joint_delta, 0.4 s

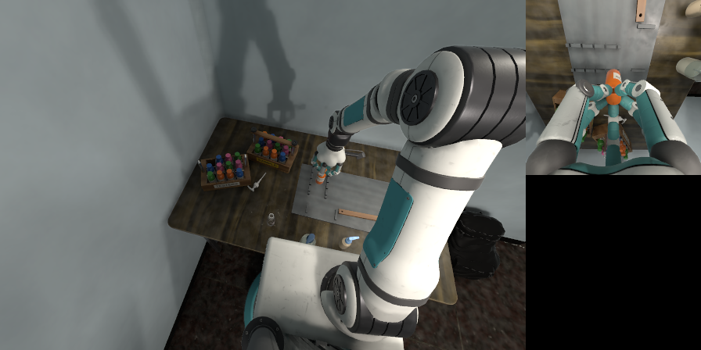R joints -7 24 120 -1 36 -116, 506 54 211, 0 -1 -100, -56 83 -1, 18, tips 0 -17 146, 16 -5 146, 10 14 146, -10 14 146, -16 -5 147. Torso joints 742. Base. Camera 9 201 923, 51 10 -86, 20 -98 0

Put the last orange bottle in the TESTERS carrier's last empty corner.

R382508447510542574485t500512494i483506490m489485489r510485490l518506489 B500500500
